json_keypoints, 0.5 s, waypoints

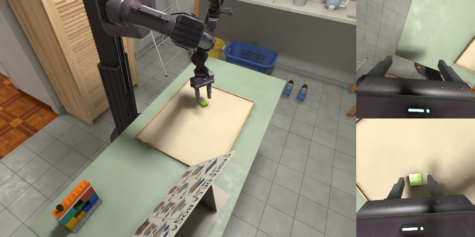R 433 -135 58, 23 -26 -94, -73 -68 1, 54. L 403 281 177, 0 0 -100, 0 -100 0, 110. Base. Camera 478 -962 795, -14 66 -74, 97 22 1
{"right": {"points": [405.9, -104.4, 170.8, 460.3, -110.1, 57.8, 406.1, -160.2, 58.3]}, "left": {"points": [403.2, 281.6, 297.1, 402.9, 216.3, 177.3, 403.0, 346.3, 177.0]}, "base": [0.0, 0.0, 0.000]}

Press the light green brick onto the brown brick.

{"right": {"points": [406.1, -103.0, 141.8, 460.6, -108.7, 28.8, 406.4, -158.8, 29.4]}, "left": {"points": [403.3, 281.6, 297.1, 403.0, 216.4, 177.2, 403.1, 346.4, 177.0]}}
